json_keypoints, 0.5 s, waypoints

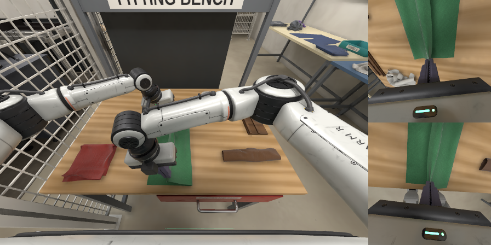R 300 61 923, 0 -19 -98, 1 -98 19, 2. L 576 63 921, 20 -31 -93, 0 95 -32, 2. Base. Head 0 49. Camera 148 0 1373, 66 0 -75, 0 -100 0
{"right": {"points": [300.4, 83.6, 1040.9, 299.8, 72.3, 920.9, 300.0, 50.3, 925.1]}, "left": {"points": [552.5, 100.3, 1032.5, 576.4, 73.6, 917.4, 576.5, 52.4, 924.5]}, "base": [0.0, 0.0, 0.000], "head": [-0.001, 0.850]}

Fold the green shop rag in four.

{"right": {"points": [300.3, 121.3, 1008.8, 299.9, 105.3, 889.3, 300.0, 83.5, 894.4]}, "left": {"points": [554.4, 139.6, 1000.7, 575.7, 106.0, 886.9, 575.8, 85.3, 895.2]}, "base": [-0.1, 0.0, 0.000], "head": [-0.001, 0.849]}
